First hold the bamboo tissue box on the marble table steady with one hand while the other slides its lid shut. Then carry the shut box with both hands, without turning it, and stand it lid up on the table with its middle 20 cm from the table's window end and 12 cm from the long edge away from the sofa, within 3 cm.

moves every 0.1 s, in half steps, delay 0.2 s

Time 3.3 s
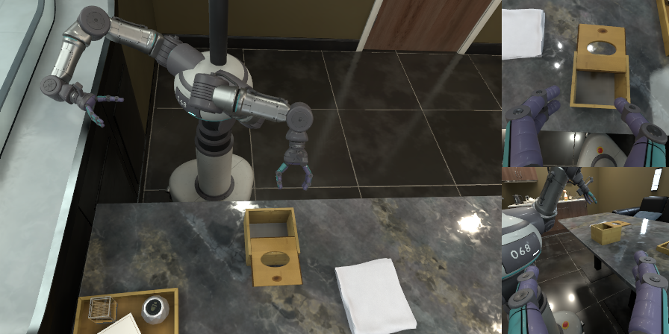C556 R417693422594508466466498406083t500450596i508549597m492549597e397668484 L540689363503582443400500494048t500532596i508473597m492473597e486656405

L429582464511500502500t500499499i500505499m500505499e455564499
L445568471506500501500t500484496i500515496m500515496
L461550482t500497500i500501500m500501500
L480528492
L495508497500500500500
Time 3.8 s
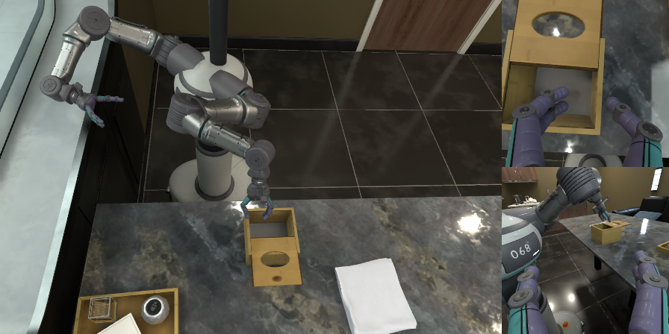C556 R417693422594508466466498406083t500450596i508549597m492549597e397668484 L520711353503587450400500493029t500523596i508482596m492482596e472672405

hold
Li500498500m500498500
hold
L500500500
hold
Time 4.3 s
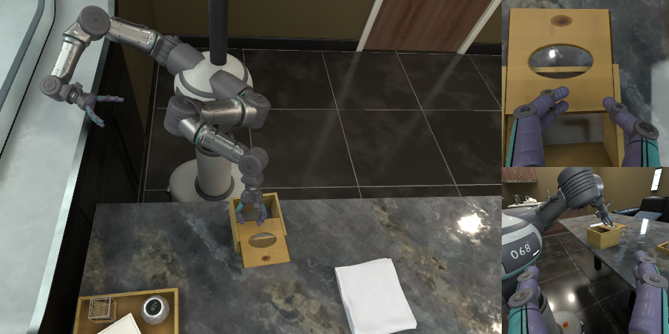C556 R417693422594508466466498406083t500450596i508549597m492549597e397668484 L518715352504587450400500493031t500522596i508479597m492479597e471675405

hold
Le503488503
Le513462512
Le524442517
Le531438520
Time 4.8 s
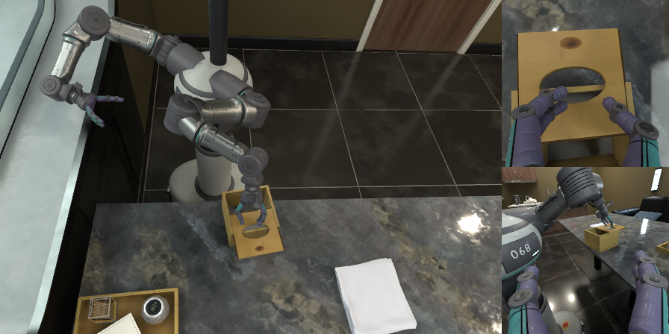C556 R417693422594508466466498406083t500450596i508549597m492549597e397668484 L518715352504587450400500493032t500522596i508479597m492479597e471674405

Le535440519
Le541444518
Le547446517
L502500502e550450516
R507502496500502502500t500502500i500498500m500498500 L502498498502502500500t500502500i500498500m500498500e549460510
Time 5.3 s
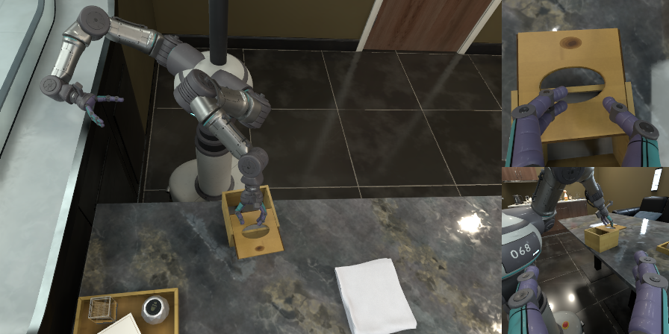C556 R417693422594508466466498406083t500450596i508549597m492549597e397668484 L518715352503587450400500493032t500522596i508479597m492479597e479658410

R529506483501506506500t500506500i500494500m500494500 L504492489502508498500t500506500i500494500m500494500e537476500
R554508468504512509500t500509500i500491500m500491500 L509486477501514494500t500507500i500493500m500493500e526488488
R580512452505518513500t500510500i500490500m500490500 L514484468502522491500i500495500m500495500
R598516440506522517500t500510500i500490500m500490500 L516484460504528491500
R603516437506524519500t500508500i500490500m500490500 L519486455504528491500
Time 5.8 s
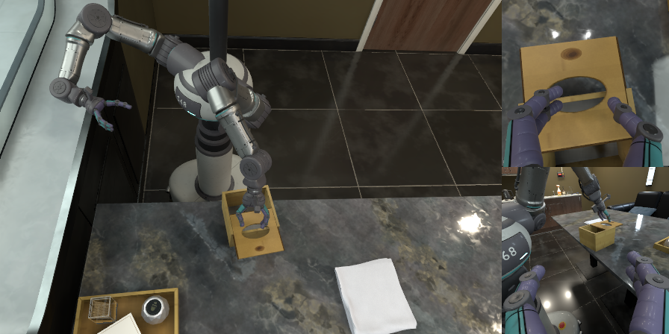C556 R425695417591514460460498409072t500458596i508541597m492541597e399666484 L519713348502587451400503501043t500527596i508473597m492473597e491649411

R603514437506526517500t500506500i500496500m500496500 L519490455502528491500
R603514439506526517500t500505500i500496500m500496500 L519492455502530491500
R603514437506524519500t500502500i500499500m500499500 L519496455504530491500
R603516437506524519500t500509500i500488499m500488499e541504434 L519500455504528489500
R601518437506524519500t500497500i500499500m500499500e521540426 L519502455502528489500
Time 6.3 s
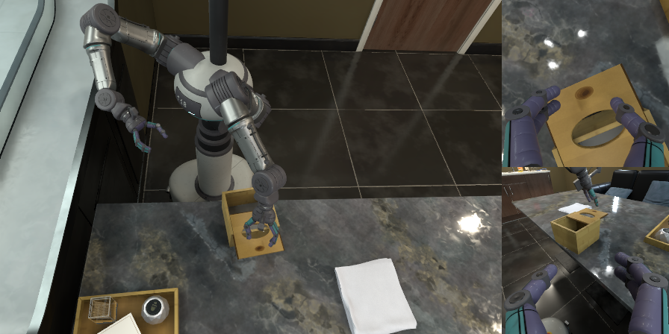C556 R454699400576531442441495420052t500468597i508531597m492531597e407659473 L524710336496589454405511529046t500529596i508472597m492472597e499650402

R598522442508522519500t500499500i500499500m500499500e503584418 L517504455502528491500
R592518443505524515500t500499499e524586413 L515508458502526491500
R592522443505524515500i500501500m500501500e564556419 L517510457504528491500
R591526439503522516500e593538427 L517510457504528491500
R577526451502514510500 L516512462501518494500
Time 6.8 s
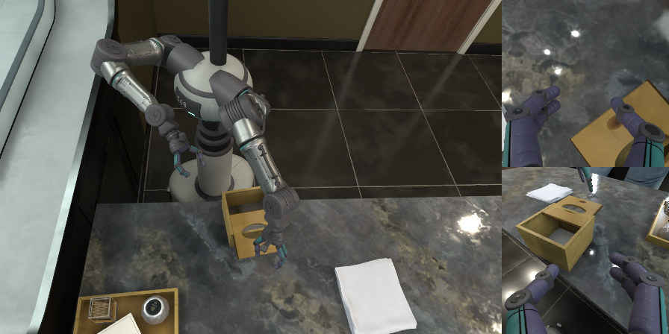C556 R481705383556546431427488433046t500470596i508528597m492528597e415672452 L529711324493591458417518553046t500529596i508472597m492472597e507657391

R554522468 L512510471500506498500
R527512484 L507504484
hold
hold
hold
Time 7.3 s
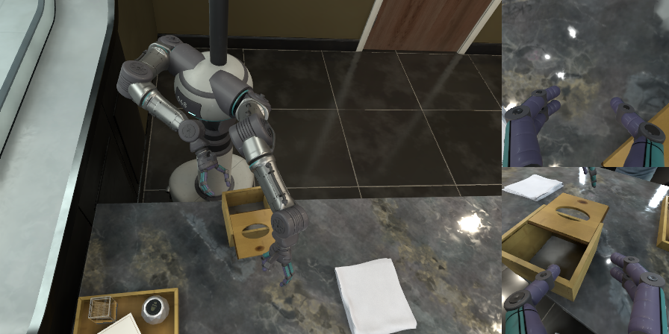C556 R496711374547550427422485439046t500471596i508528597m492528597e433679440 L532714316492591460424520562046t500529596i508472597m492472597e514665384

R500500500
R500500502 L498500502
R496498509 L496498509
R493498516 L493498516
R499510506 L495510515
R509522492 L498526509
R510526488 L499528504
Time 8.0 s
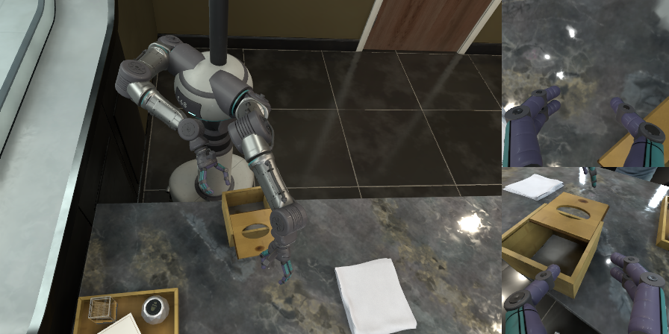C556 R495711375547550427422485439046t500471596i508528597m492528597e432679440 L531714318492591460424520561046t500529596i508472597m492472597e513663385

R505524493 L499524506
R502520498 L498520511
R500516500 L497518515
R500510500 L496510519
L495502524
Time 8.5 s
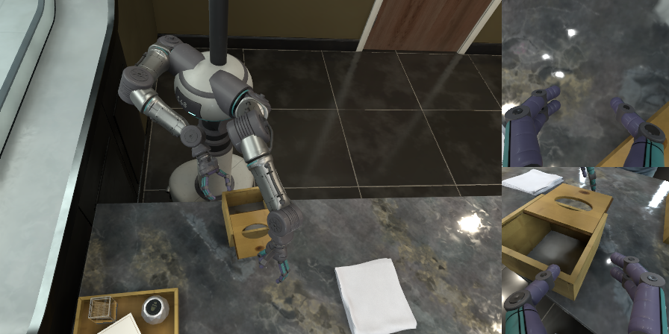C556 R497717374547550427422485439046t500471596i508528597m492528597e433684438 L531720320492591460424520561046t500529596i508472597m492472597e512663385

L493500532
L492500541
L491498543e485474526
Rt500499501 L491498543
L490500539
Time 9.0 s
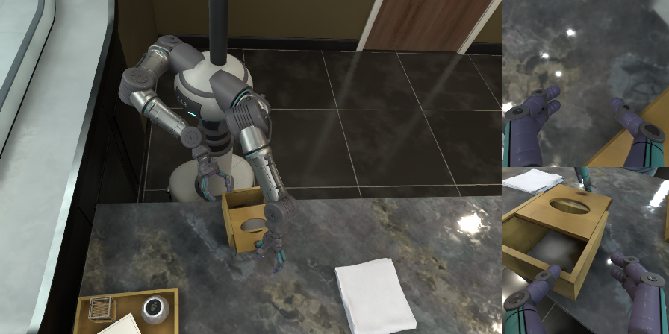C556 R497718374547549427422486439046t500471596i508528597m492528597e433684438 L529722328492591460424520562046t500529596i508472597m492472597e511657390

L491500535
L494500528
L496500521
L499500513
L498500509
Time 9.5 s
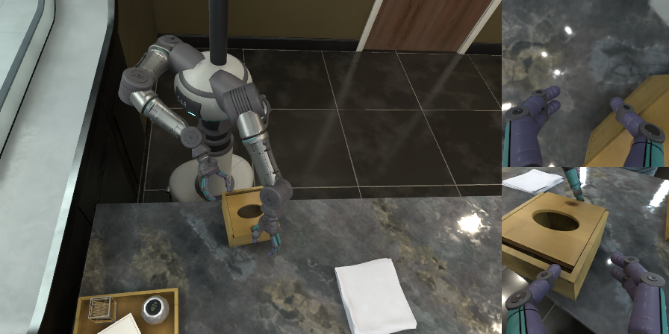C556 R497717374548549427422486439045t500471596i508528597m492528597e433684438 L527721338492591460424520562046t500529596i508472597m492472597e508652397

hold
L499500504
Lt500504500
hold
R500502498 L500500500t500506499
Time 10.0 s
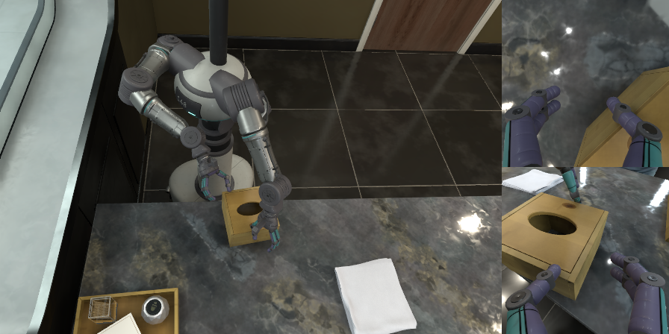C556 R497717374548549427422486439045t500471596i508528597m492528597e433684438 L526721340492591460424520561043t500526596i508472597m492472597e508650398

R500492498t500498500 L504500489
R500482498500502500500 L506498480500502500500t500506499
R496482499506506489500t500499500 L512484481500504500500t500505500i500496500m500496500
R493492497509512476500t500501500 L520468489500506500500t500506500i500493500m500493500
R493500495513518465500 L528458498498512502500t500508501i500490500m500490500
R495504495518522459500 L534452507499516504500t500509500i500489500m500489500
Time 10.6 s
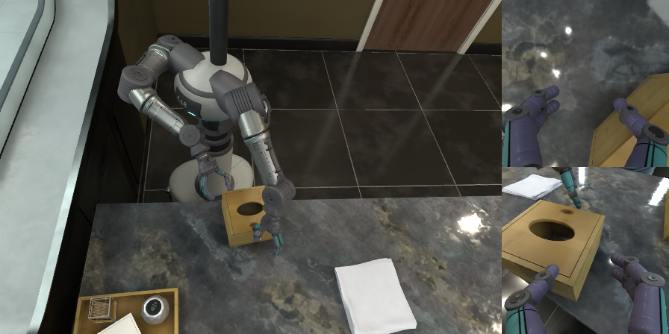C556 R496715373548549427419492442047t500470596i508528597m492528597e433683439 L528719337491592461425520563052t500533596i508470597m492470597e509652396

R495504495517522457500 L536452517499518504500t500510500i500489500m500489500
R494504493517522455500 L535456527499520504500t500510500i500489500m500489500
R497506495517522453500 L533464538499520504500t500508500e528482527
R497506495517522455500 L531474547499520504500t500504500e513486524
R495506495519522455500 L525484552499520504500i500499500m500499500e504488520
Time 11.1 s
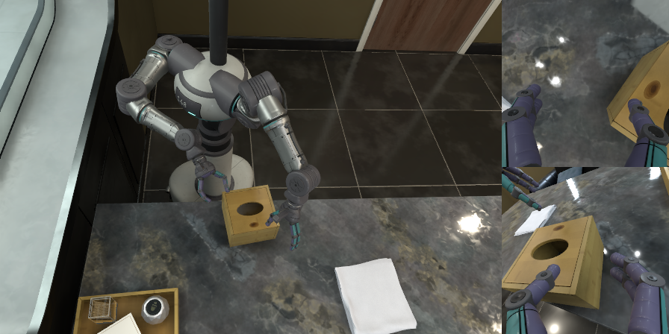C556 R495716372551541424414534461046t500471596i508528597m492528597e429694438 L537707341481591462435518574083t500548596i508453597m492453597e518647401

R497506495519522455500 L522492557499518504500e501490516
R499506494517522455500 L519500557499518504500e499492513
R497506495517522455500 L515510558499520504500e497496507
R497506495517522455500 L510520555501520504500e498500500
R499506496517522455500 L503530553501518504500e496504493
